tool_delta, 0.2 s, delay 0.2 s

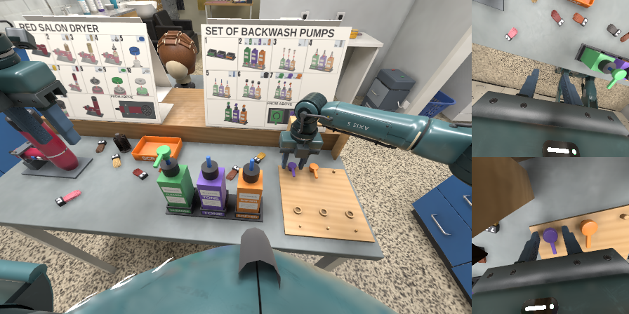R 185 440 390, 1 100 0, 100 -1 -8, 44. L -323 207 251, 0 100 1, 100 0 -3, 44. Base. Head 5 46. Camera 464, 0 72 69, 100 0 0

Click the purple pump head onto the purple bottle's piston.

R500500501500500500466 L500500500 B500500500
